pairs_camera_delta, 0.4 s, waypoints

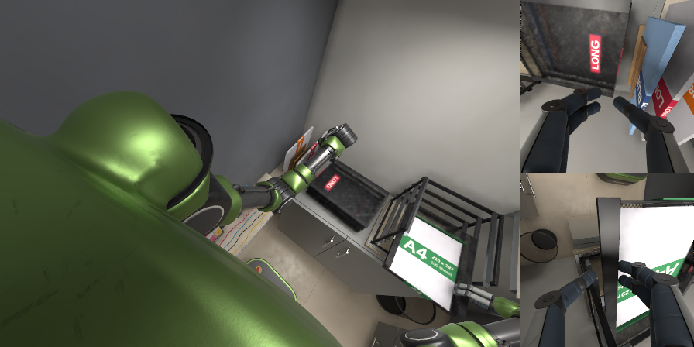R 744 443 633, -19 19 96, -75 -67 -2, 30, tips 0 -24 146, 12 22 146, -12 23 147. L 352 -87 886, 38 39 84, -69 -48 54, 17, tips 0 17 145, 12 -17 146, -12 -16 146. Base. Camera 974, 0 -55 -84

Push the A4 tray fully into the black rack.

R: position x=-1 y=-3 z=-7 grip=-1 thumb thumb_x=+0 thumb_y=+0 thumb_z=-1 index index_x=+0 index_y=+0 index_z=+0 middle middle_x=+0 middle_y=+0 middle_z=+0 | L: position x=-49 y=-99 z=+53 rotation rx=+2.3 ry=-5.1 rz=+0.9 grip=-1 thumb thumb_x=+0 thumb_y=+0 thumb_z=+0 index index_x=+0 index_y=-1 index_z=+0 middle middle_x=+0 middle_y=+1 middle_z=+0 | base forward=+0 left=+0 turn_left=+0.0
